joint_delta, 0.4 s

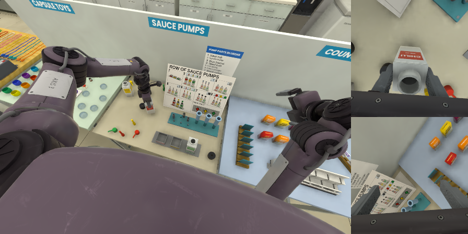R joints 6 -2 9 135 18 -102 23, 495 -289 1192, 64 0 -77, -58 -65 -49, 110. L joints 81 41 -118 64 -56 7 59, 544 345 900, 0 0 -100, -85 -52 0, 53. Torso joints 886. Base. Camera 121 22 1580, 47 15 -87, 31 -95 0

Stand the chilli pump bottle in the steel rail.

R501501500499500500501500 L554571480754489401518496 B500500500
